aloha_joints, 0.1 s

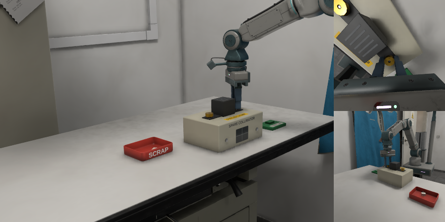R joints 13 32 12 84 -7 65 131, 620 -55 113, -1 0 -100, 75 -66 0, 25. Torso joints 399. Camera -74 1117 431, 64 -73 -24, -76 -65 -4
[0.233, 0.561, 0.204, 1.461, -0.123, 1.137, 2.288, 0.22, 0.399]

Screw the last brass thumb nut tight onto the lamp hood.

[0.249, 0.561, 0.227, 1.466, -0.141, 1.134, 2.201, 0.13, 0.398]
